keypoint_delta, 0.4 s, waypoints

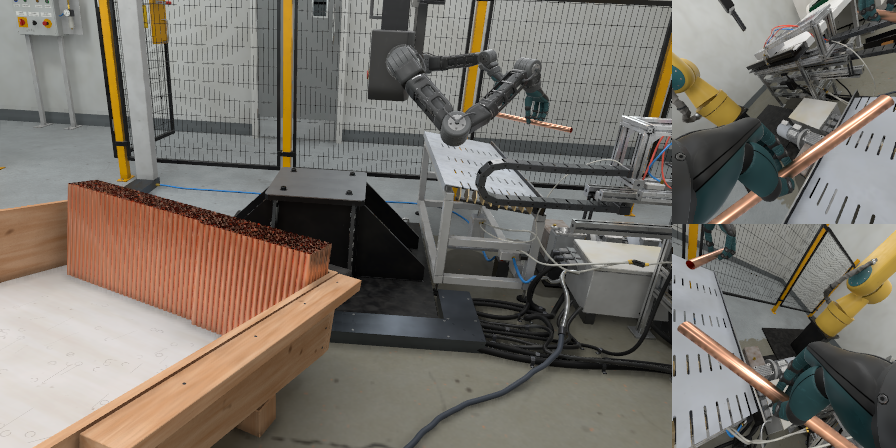R 775 329 1952, 0 100 -1, 83 1 56, 13, tips 15 31 125, 22 60 125, 4 59 126, -13 58 122. L 808 334 2444, -1 100 1, -84 -1 54, 14, tips 14 -32 124, 21 -61 125, 4 -62 123, -12 -60 122. Base. Camera 1145, 2 38 93, 100 -4 0

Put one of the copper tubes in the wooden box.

R493497476514500508490500495t501524491i498487495m501494497r501496499 L500499499512500494489500508t501481493i499513495m500502499r500505498
